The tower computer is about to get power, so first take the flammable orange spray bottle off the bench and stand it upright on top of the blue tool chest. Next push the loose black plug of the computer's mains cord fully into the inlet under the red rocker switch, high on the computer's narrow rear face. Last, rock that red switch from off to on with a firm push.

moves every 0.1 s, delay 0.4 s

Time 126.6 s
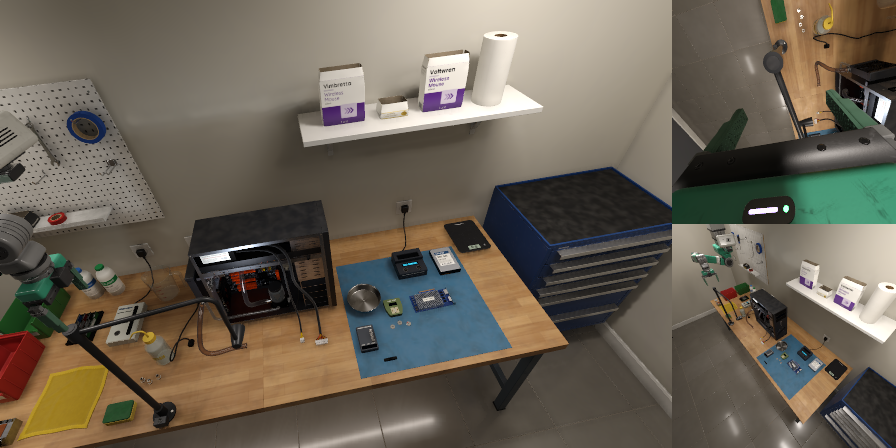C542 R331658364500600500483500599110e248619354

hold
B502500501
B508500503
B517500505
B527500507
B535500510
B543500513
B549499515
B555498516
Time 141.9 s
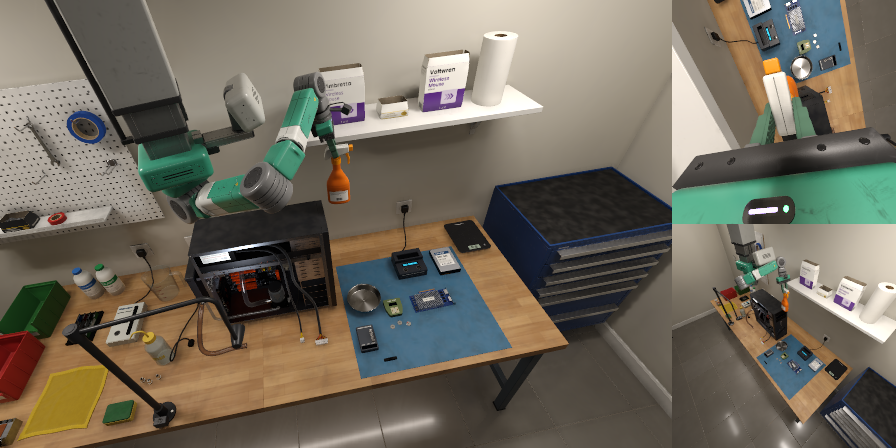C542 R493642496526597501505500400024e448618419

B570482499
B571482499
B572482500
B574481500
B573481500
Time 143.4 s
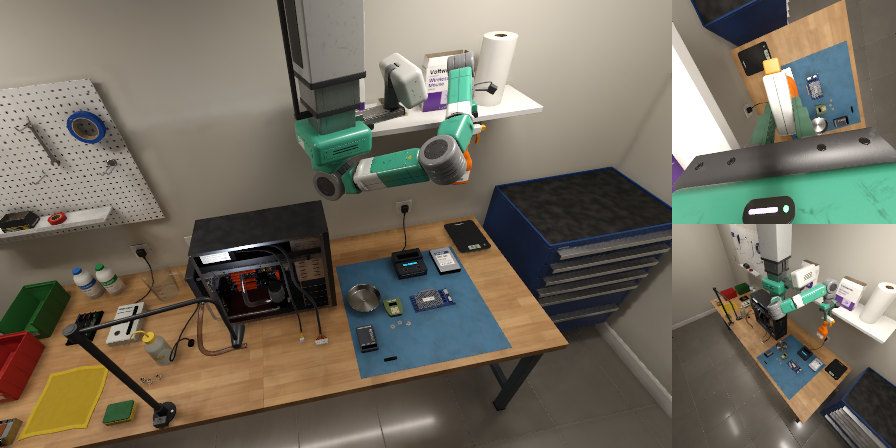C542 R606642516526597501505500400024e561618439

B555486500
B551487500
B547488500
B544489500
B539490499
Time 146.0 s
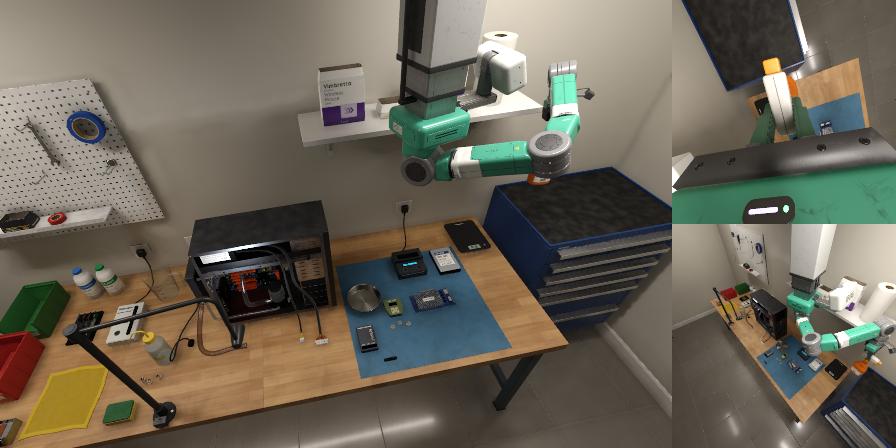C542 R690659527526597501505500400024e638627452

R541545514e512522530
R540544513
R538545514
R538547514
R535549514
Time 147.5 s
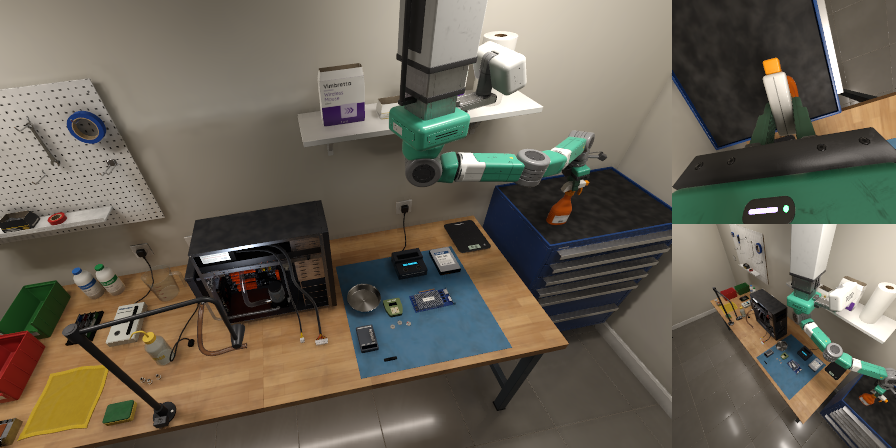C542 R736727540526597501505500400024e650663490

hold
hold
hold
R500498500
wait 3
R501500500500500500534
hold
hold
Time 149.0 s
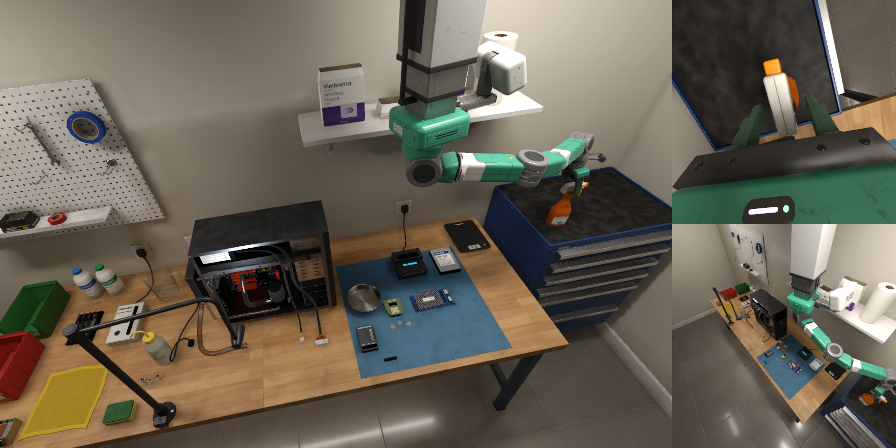C542 R736728540526597501505500400058e650663490

R481453480499511502492
R478454467498516503500
R477462458498519503490
R479469459498518503500e494477466
R483477468498513503500
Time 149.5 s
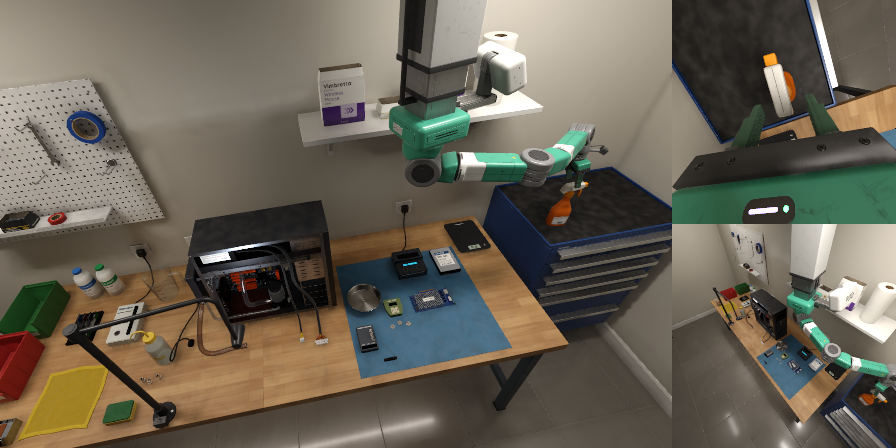C542 R732715538526597500499500400058e650659484

R490486482499507502500
hold
hold
hold
B499500500
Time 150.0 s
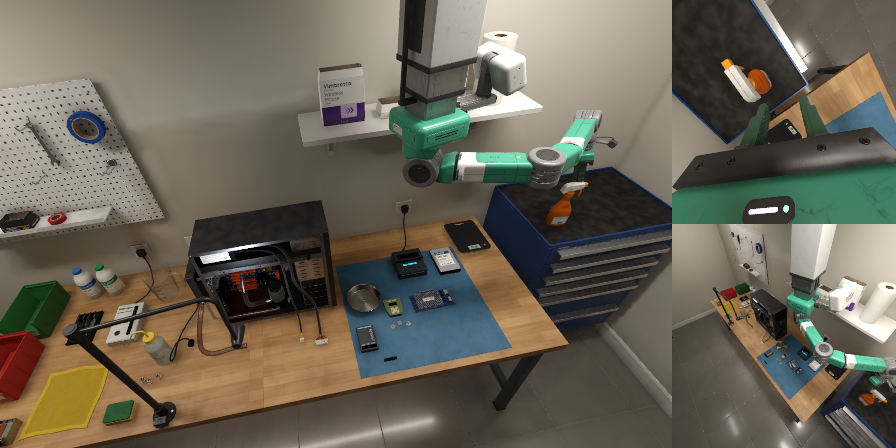C542 R722700522521597491475497403042e647648467

B497501500
B493502499
B489502499
B486503499
B483505499
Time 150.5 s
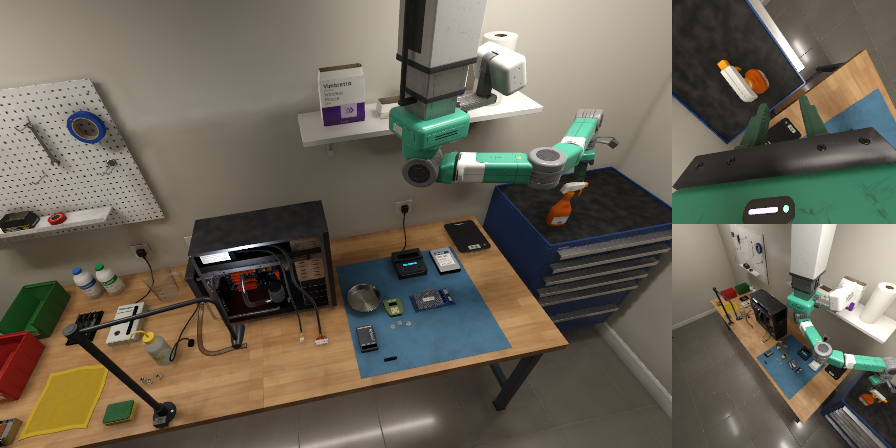C542 R721698520520598491473496404042e647647466

B479506498
B476506497
B473506497
B470507497
B467508497
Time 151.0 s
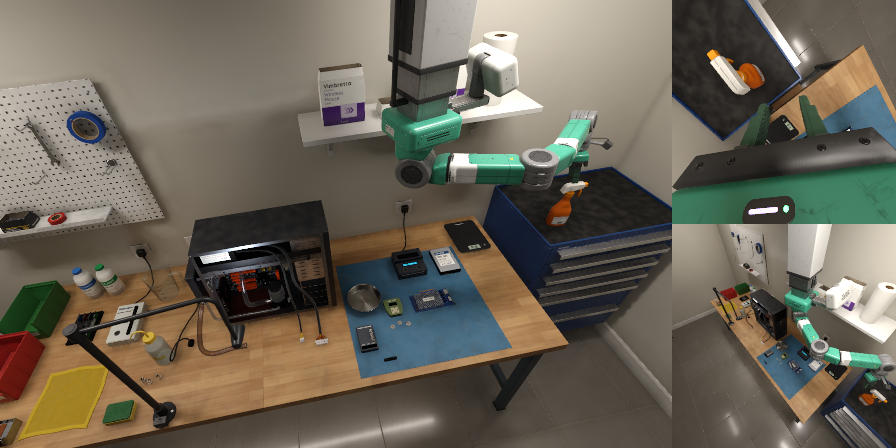C542 R714698519520598491472497404042e641647465

B463509497
B459510497
B457510496
B454511495
B452511495
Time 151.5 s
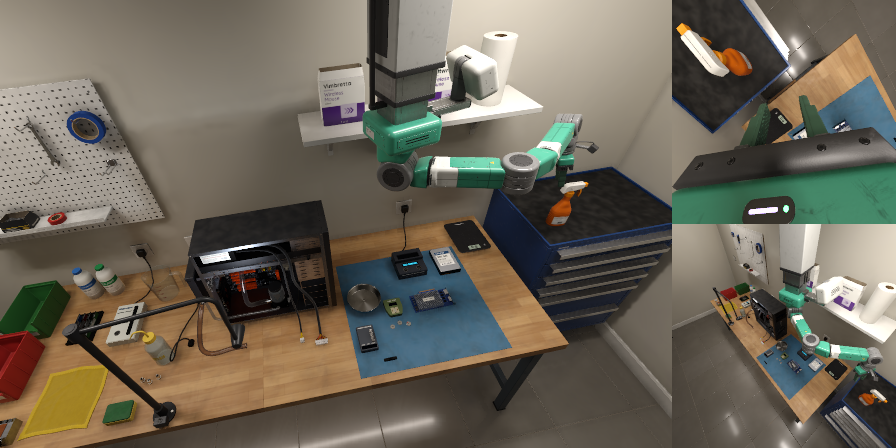C542 R699698514520598490471496404042e626647461

B448512496
B446512495
B443512495
B441513494
B440513495
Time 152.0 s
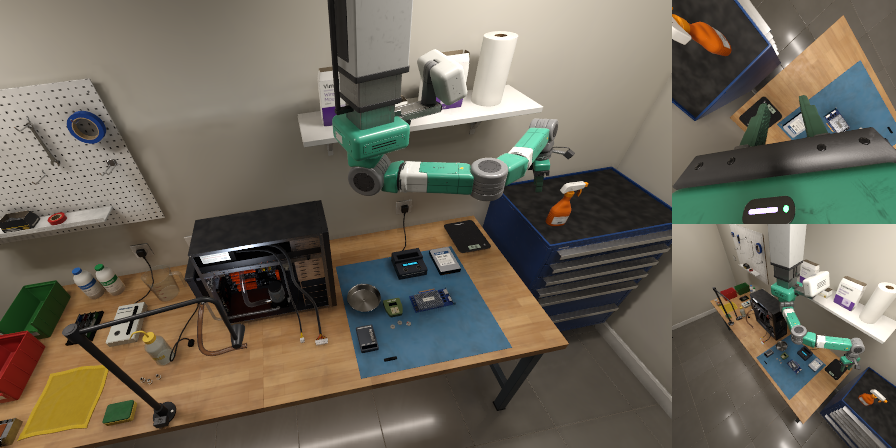C542 R675698507520598490470496405042e602647456

B437513494
B434513494
B433514494
B431514494
B430513494
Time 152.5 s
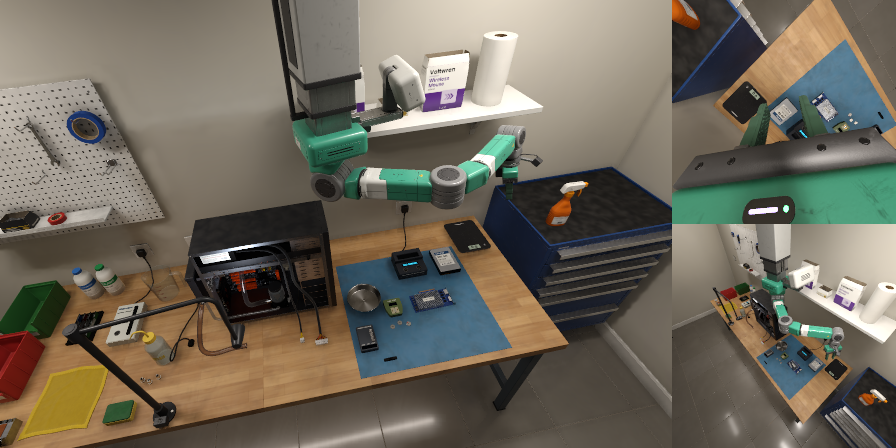C542 R644698499520598490468496405042e571647449

B428513493
B427513493
B426513493
B424513493
B423513493
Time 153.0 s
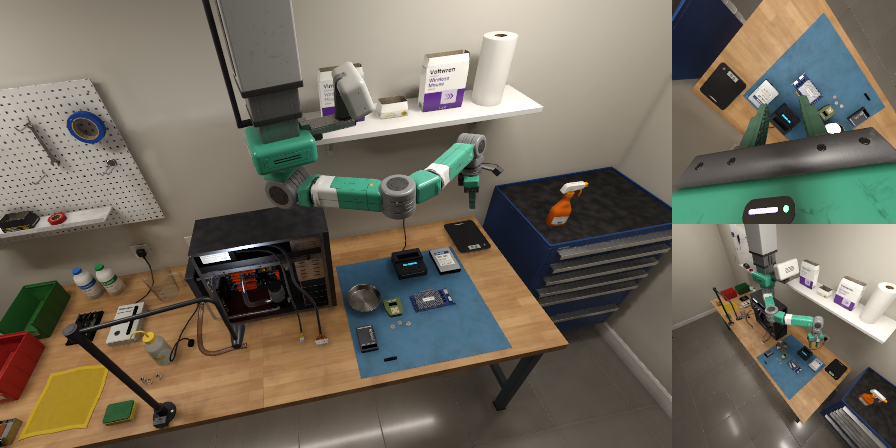C542 R608698489519598489466496406042e534647441

B423512493
B422512493
B422512493
B422511493
B422510493
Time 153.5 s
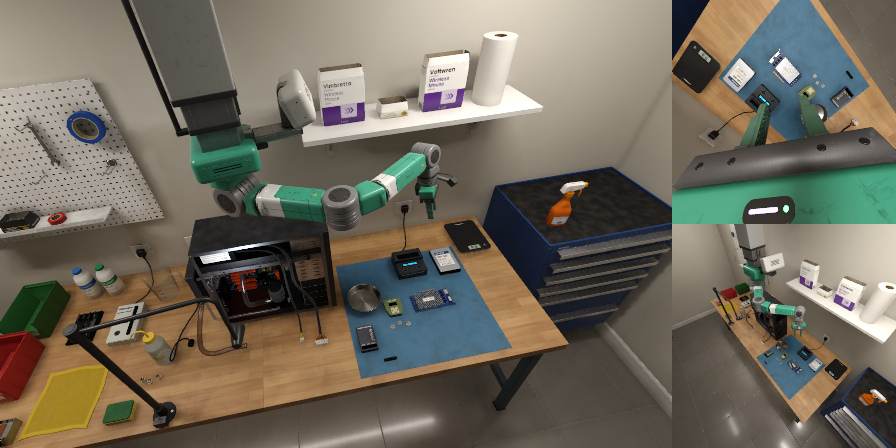C542 R568698478519598489463496407042e493647432

B422510493
B422510493
B423510493
B424509493
B425508494
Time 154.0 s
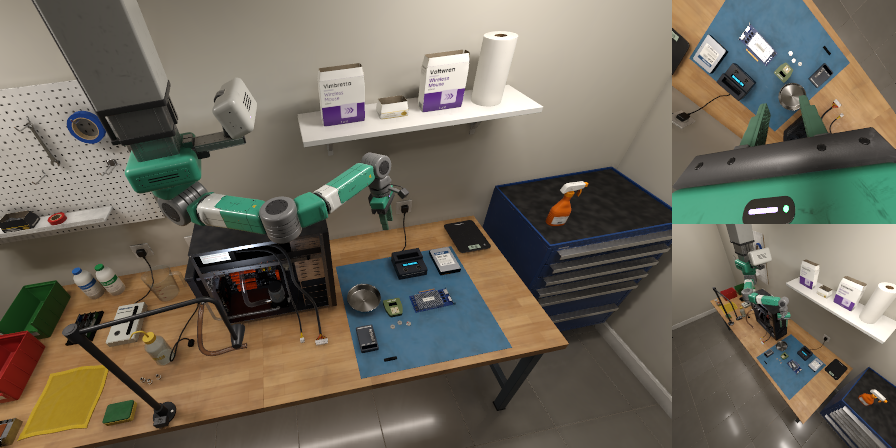C542 R527698466519598488461496408042e451647423

B426508494
B428507494
B428507493
B430507493
B432506494
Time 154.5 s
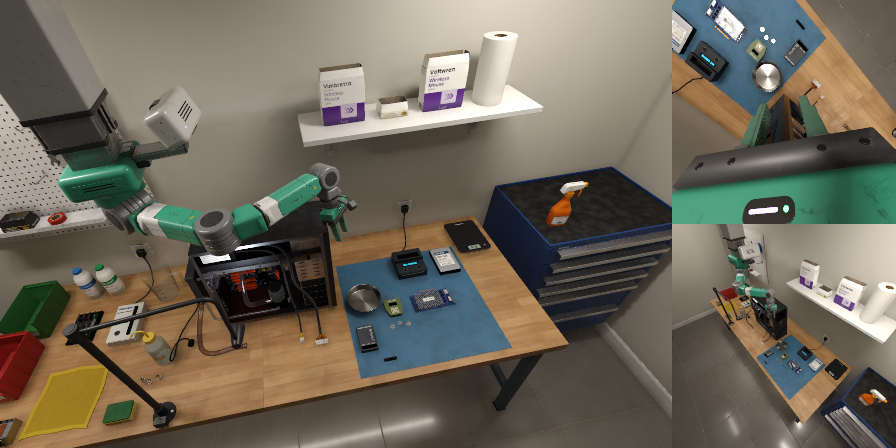C542 R487698455518598488459496409042e410647414

B434505494
B435505494
B436505494
B439504495
B443503495
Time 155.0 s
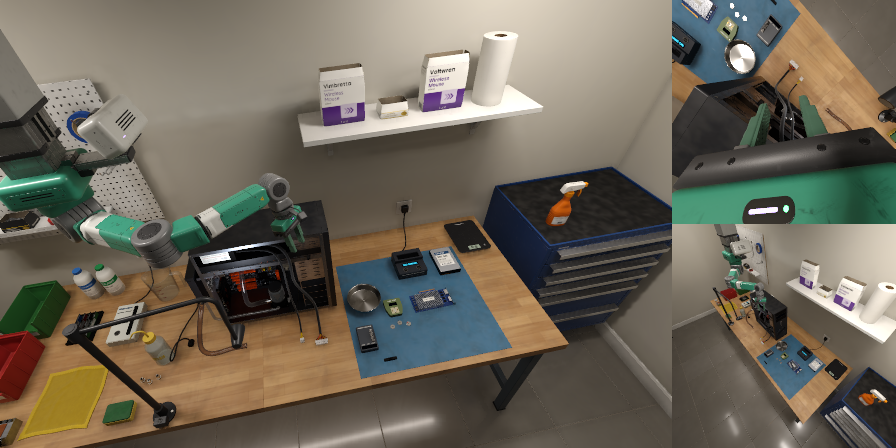C542 R450698445518598487457496410042e371647405

B444503495
B446503495
B449503496
B453503496
B456502496
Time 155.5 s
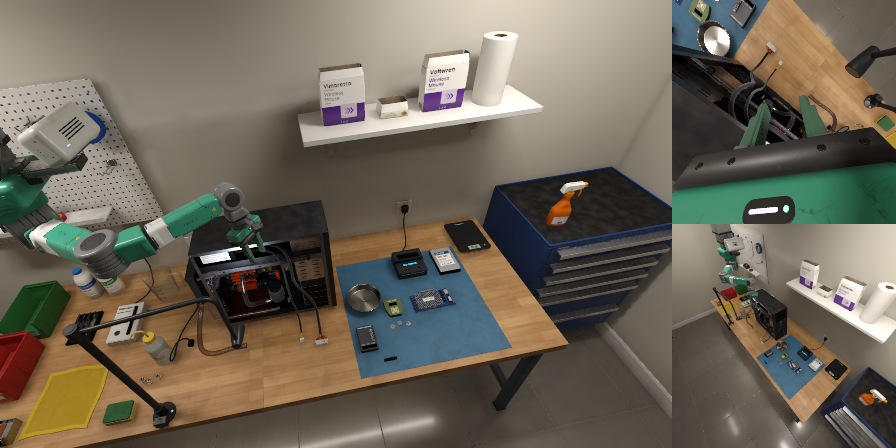C542 R418698436518598487455496411042e338647398

B458501496
B461502496
B464502497
B468501497
B472501497
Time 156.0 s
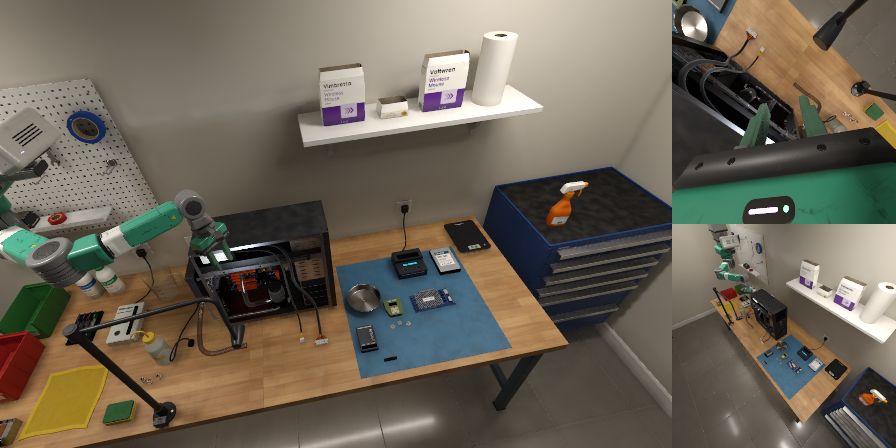C542 R393698429518598487453496412042e311647392

B475501498
B477500498
B481500498
B485501499
B489501499
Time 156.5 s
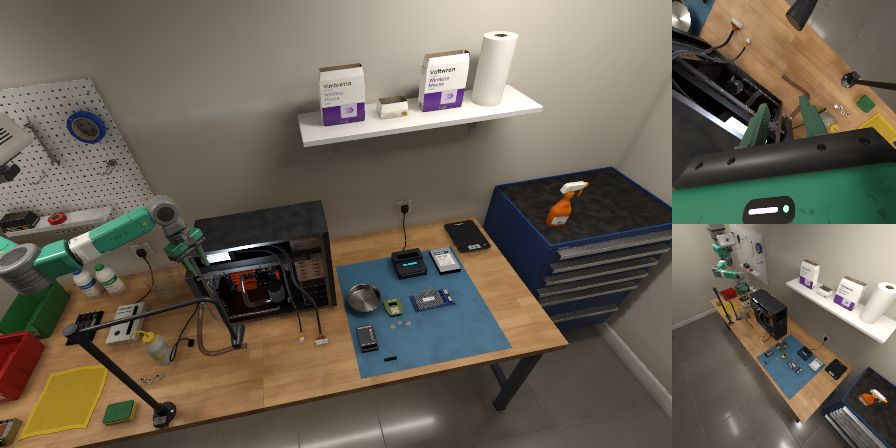C542 R375698425518598487452497412042e293647388

B492500499
B495500500
hold
hold
hold
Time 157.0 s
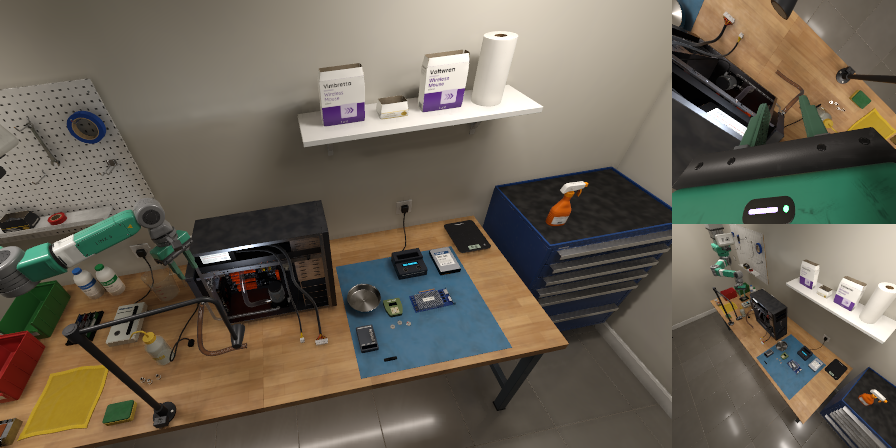C542 R367698422517598487452496412042e283647386

R491514498501504501500
R480529495502508501500
R470545493504512502500
R466554493505514503500e483530474
R463560495505516503500e483533477
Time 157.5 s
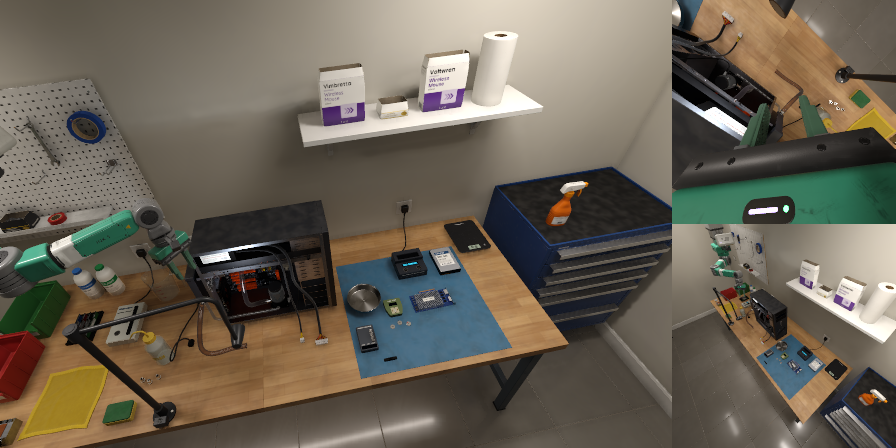C542 R366699422517598487452497413042e282647386

R464562498505517503500e484534482
R465563502505518504500e485536487
R467562504504519504500
R468564506504519504500
R471564508504519503500
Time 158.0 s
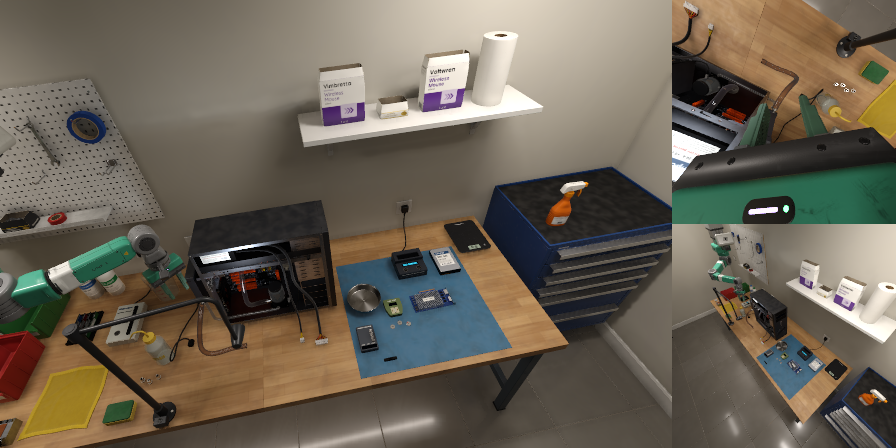C542 R350724420511599490433500426042e275660375

R473565510504520503500
R475565512503520503500e489538509
R477565512501519503500e491535513
R479566513500519502500e492535517
R482566513498518501500
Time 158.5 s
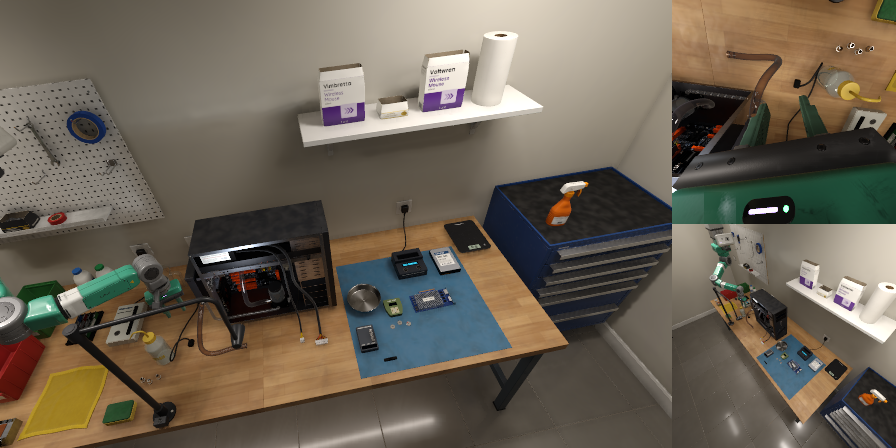C542 R335756423503600496412501452042e267680372

R486565511497517499500
R492556506495513497500
R496545501493509496500
R500525499495504496500
hold
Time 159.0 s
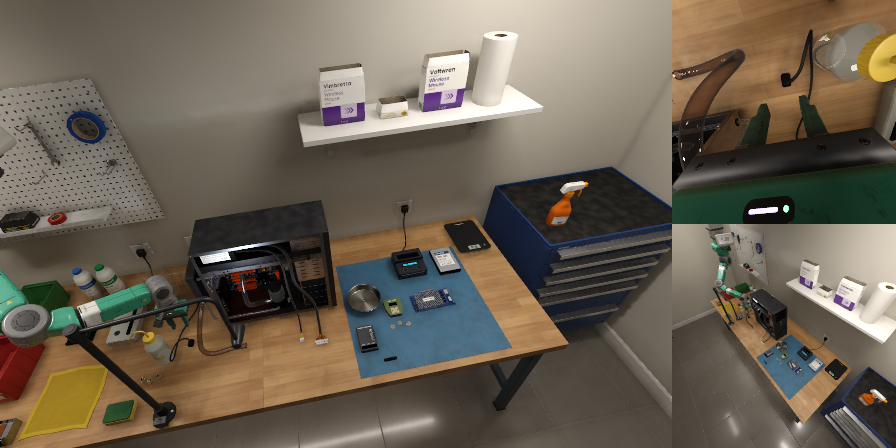C542 R324789430498600496401497484042e263699380

hold
R500499500
hold
R501508499499498500500
R502522498499495500500
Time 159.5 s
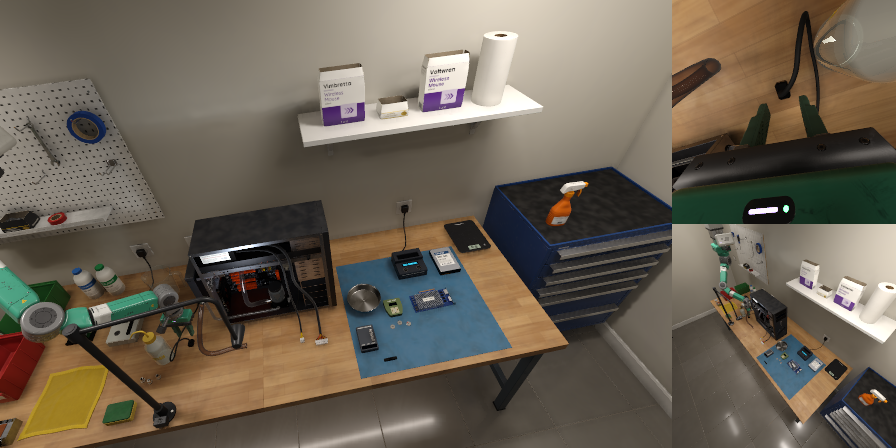C542 R323805431501599489400501495042e262708388

R502531497500494501500
R501530496e502507516
R501523497
R501517498
R500511498
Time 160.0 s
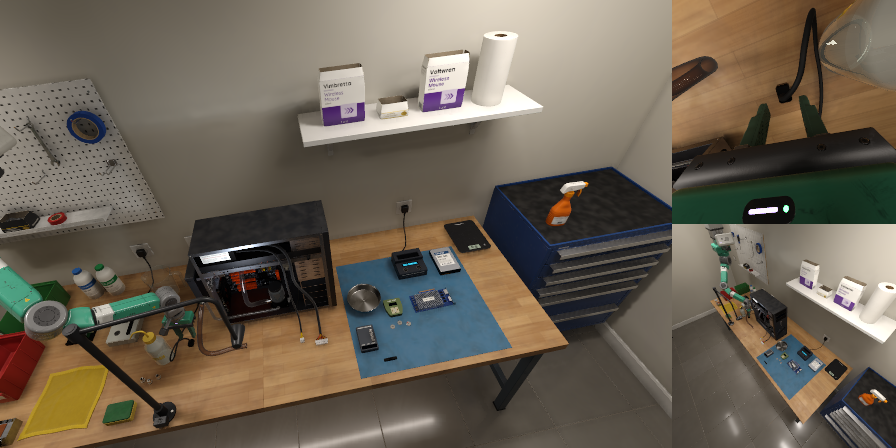C542 R323811430502599488400501491042e262709390

R500505499
hold
hold
R500500500500500499460
R500500500500500500460
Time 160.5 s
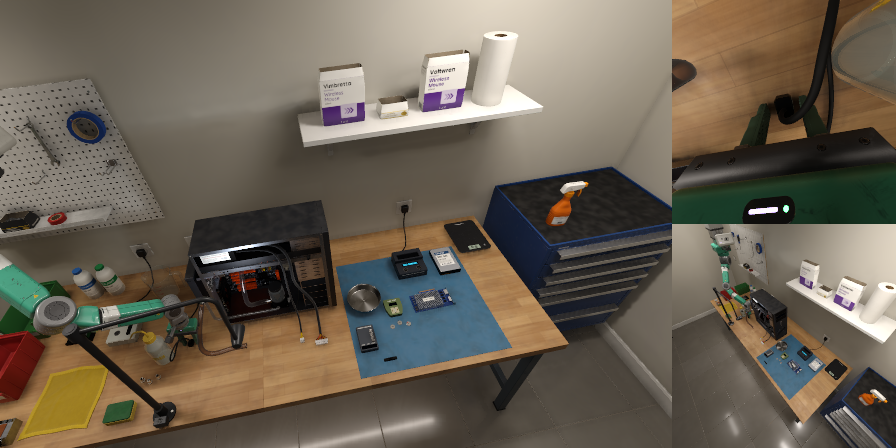C542 R323820429501599489401500489042e263712397

R500500500500500500467
hold
hold
hold
R499486501
R498470503500500499500
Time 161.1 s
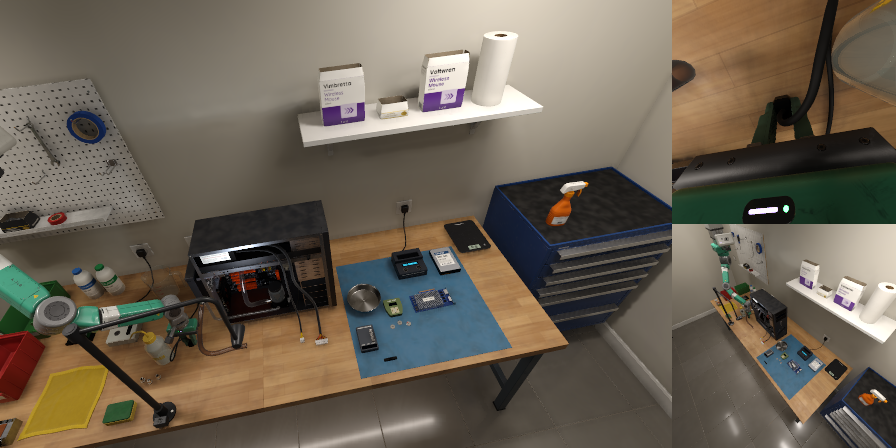C542 R323820429502599489401500489021e262713397

R497454507500500495500
R495445513500500490500e493482464
R493439517500500484500
R494438519500500481500
R495439522501500478500
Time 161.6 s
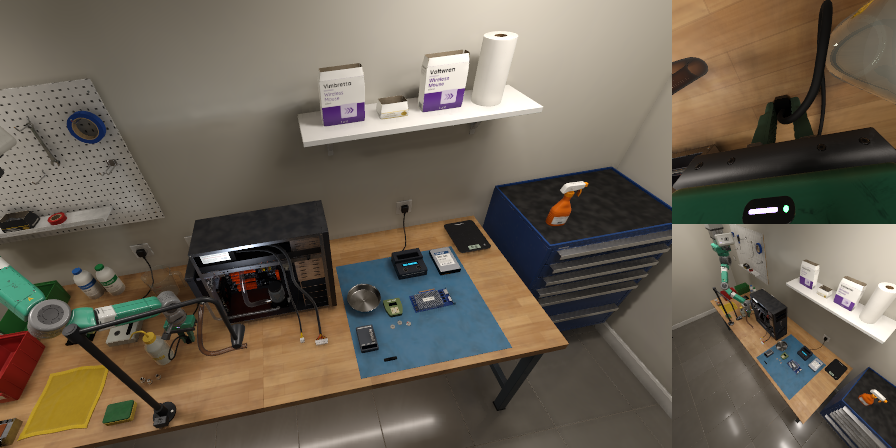C542 R323813430503599489401502489021e262711393

R499438523501500476500
R501437523501500474500
R504437524501500472500
R507436524502499470500
R509437524502498469500
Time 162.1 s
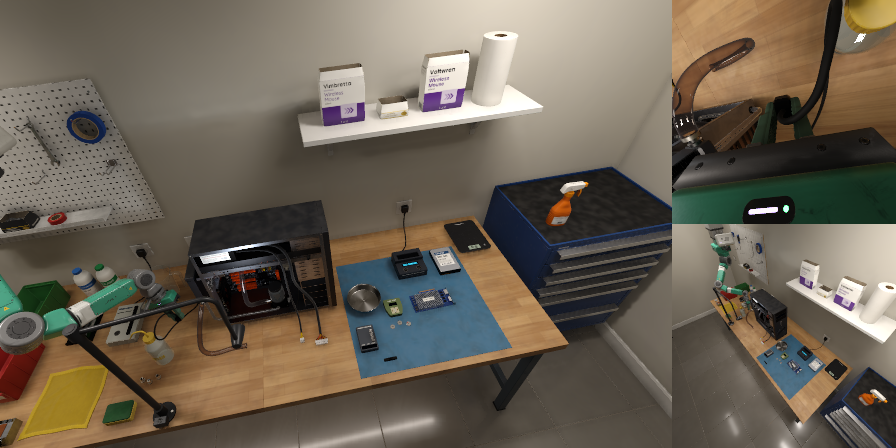C542 R320782439534593488406532489021e256704377

R513439522502497469500
R515442522503497469500
R519445520504497469500
R521449519505496469500
R524453518506495469500e508495504
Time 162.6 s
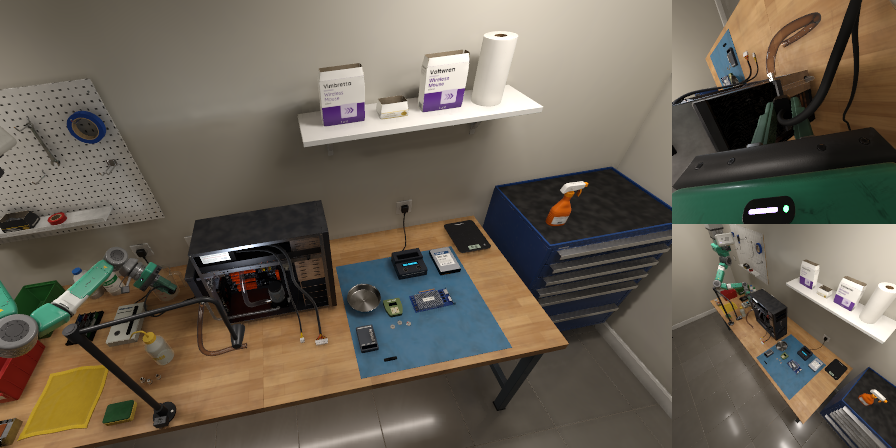C542 R323751450573567490432572488021e255702373

R525459516508494471500e507496504
R524470512509494476500e504499503
R519482509509495482500
R512491505506497490500
hold
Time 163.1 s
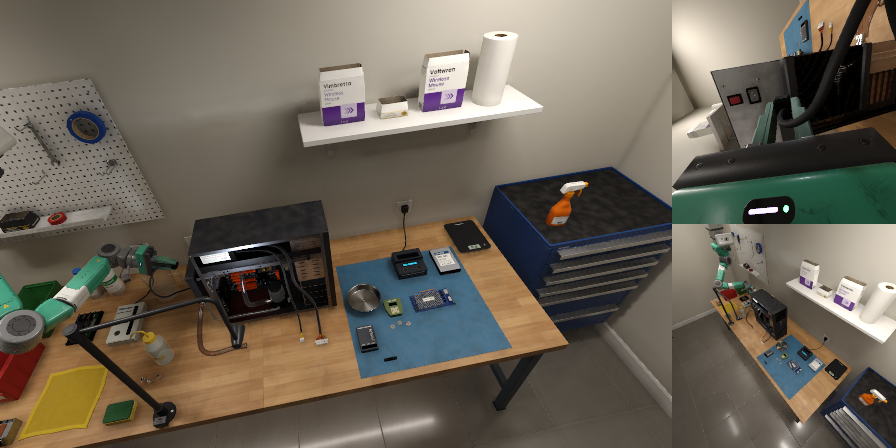C542 R334726459598522498478597491021e258700376

hold
hold
hold
hold
R507499497500501499500
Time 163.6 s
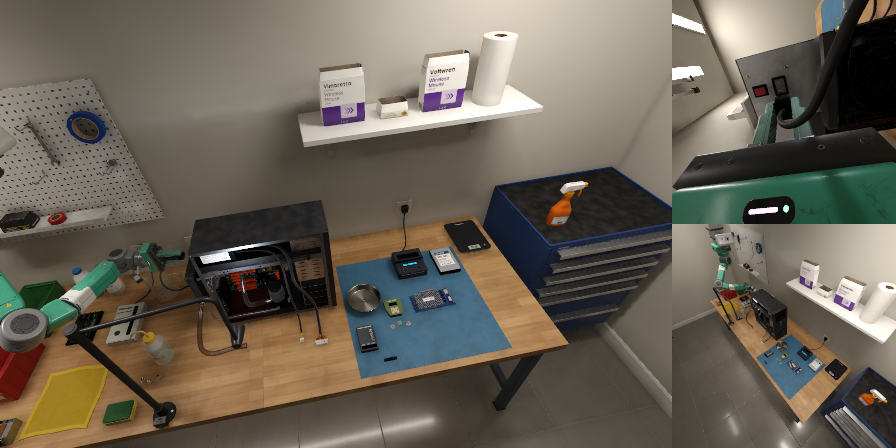C542 R341719462600501505499600500021e259701377

R515498495
R519497493500502499500
R518497494
R515498497
R513499500500501500500
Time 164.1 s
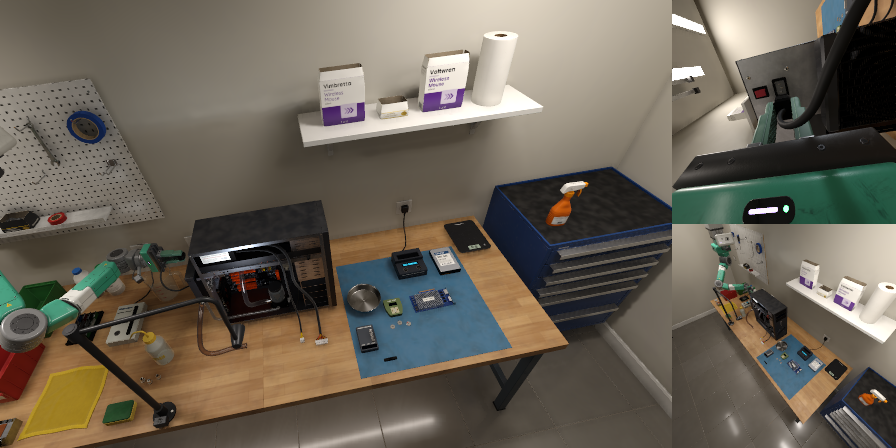C542 R342719461600500504500600500021e259701377

R510500502
R509500502
R508500501
R508500502
R509500502
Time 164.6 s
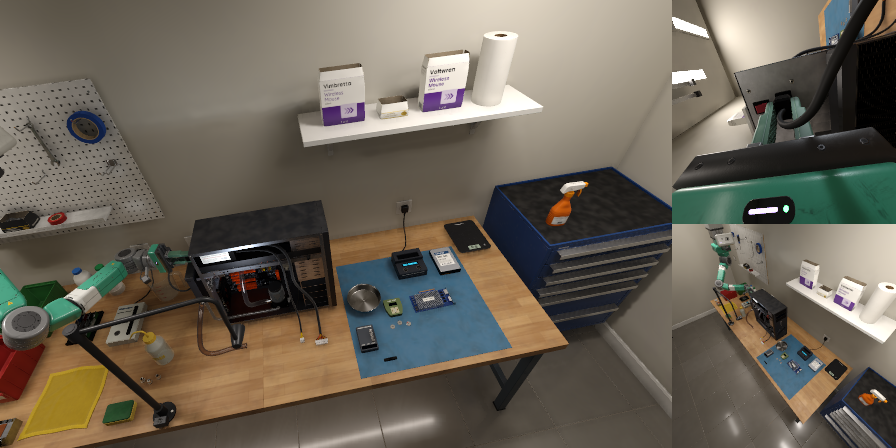C542 R350718459600499502501600500021e261700378

R511500502
R514500502
R516499503
hold
hold
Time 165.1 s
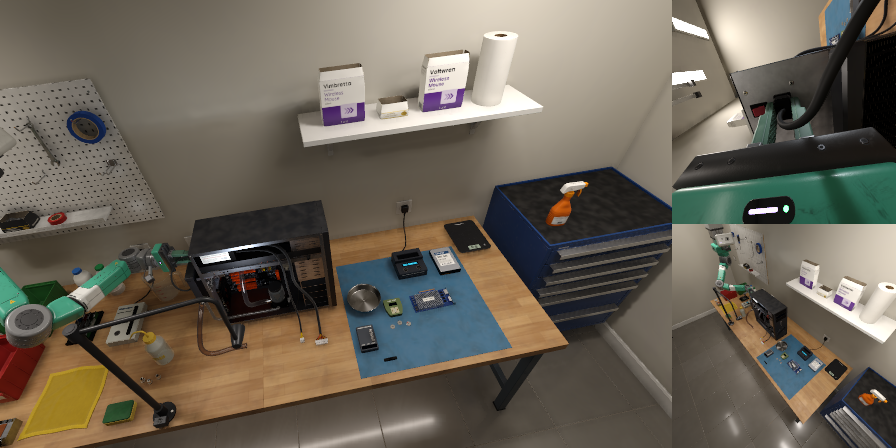C542 R353718460600499502501600500021e263700380

R509500502e504496502
R504500501
R500500500
R498500500
R498500500500500500500
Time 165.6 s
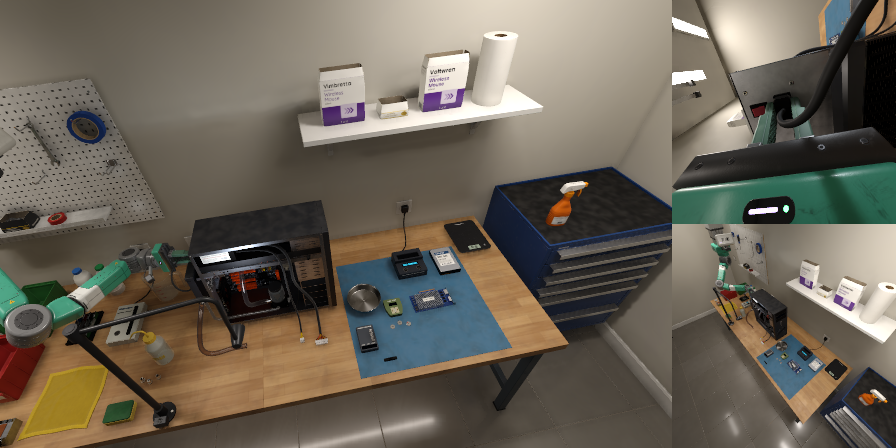C542 R353718460600499502501600500021e263700380

hold
hold
R500500500
hold
hold
hold
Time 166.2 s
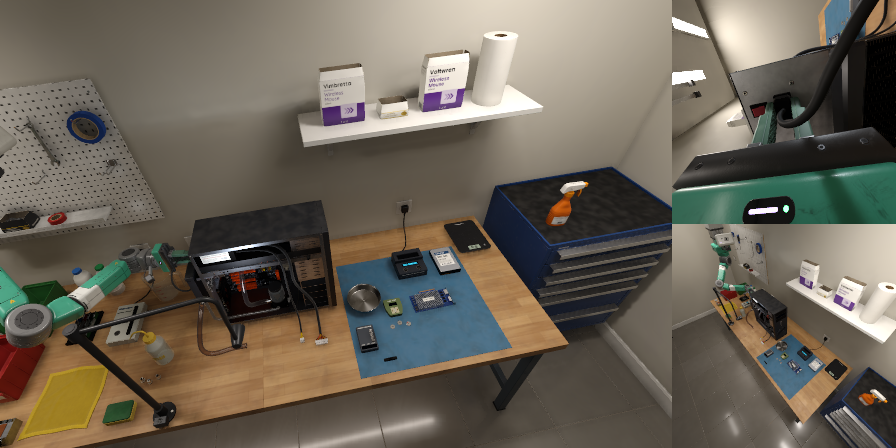C542 R353718460600499502501600500021e263699380

R499500500500500500516
hold
hold
hold
R496500499
R485500498
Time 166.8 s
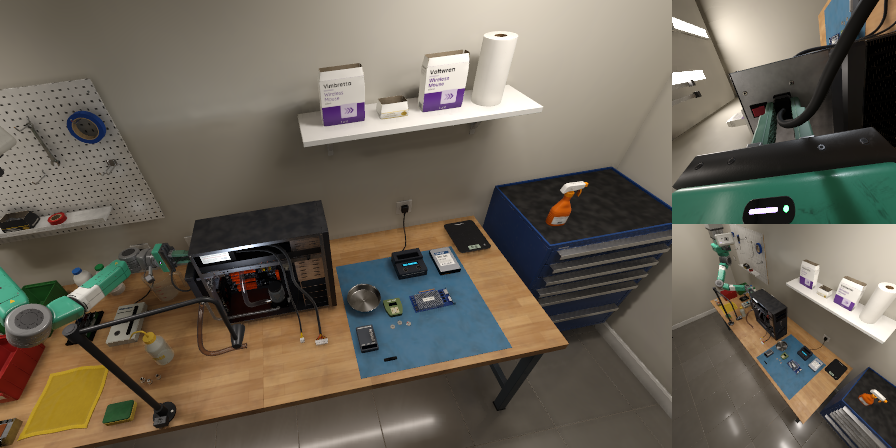C542 R353718460600499502501600500029e263699380

R472499496
R462498494
R459494493500499500494
R460487493500497501500e486493480
R473480494500495502479e492483478
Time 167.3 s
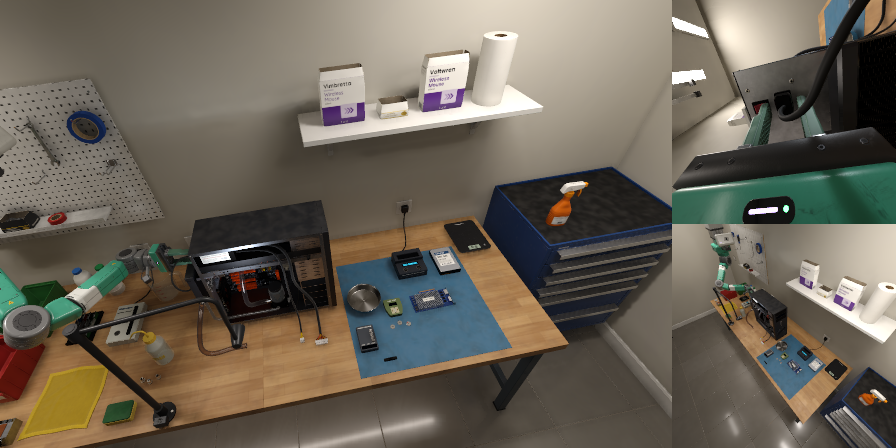C542 R349718459600499502501600500037e262700379

R500475498500492503500
R523476502500491504489
R536483506500492503500
R535491507500495502500
R528497506500497501500
